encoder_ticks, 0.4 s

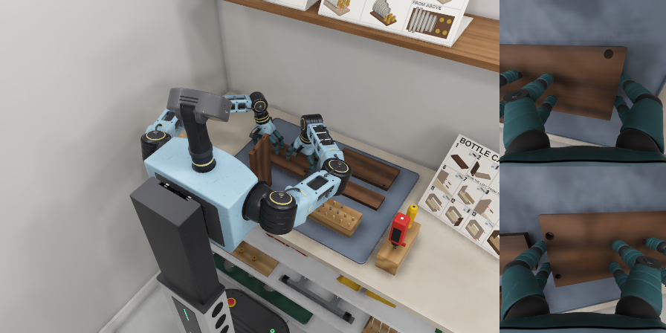R joints 73 11 -82 62 81 -77 -42, 554 -3 59, 0 21 -98, -1 98 21, 89, tips 18 -56 130, 19 49 131, -19 49 132, -19 -56 130. L joints 77 35 -89 75 -90 73 129, 554 151 58, 0 -20 -98, 0 98 -20, 89, tips 19 56 131, 19 -49 131, -19 -49 131, -19 56 130. Torso joints 754. Base. Camera -508 -674 1291, 53 47 -71, 60 -79 -8
2876,2177,1118,2750,2964,1175,1571,89,18,-56,130,19,49,131,-19,49,132,-19,-56,130,2919,2447,1040,2907,1020,2883,3518,89,19,56,131,19,-49,131,-19,-49,131,-19,56,130,754,0,0,2048

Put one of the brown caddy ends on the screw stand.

2910,2183,1142,2778,2979,1130,1590,81,18,-48,132,19,45,132,-19,45,133,-19,-47,132,2958,2457,1059,2932,1039,2928,3536,74,19,51,132,19,-49,131,-19,-50,131,-19,50,132,754,0,0,2048
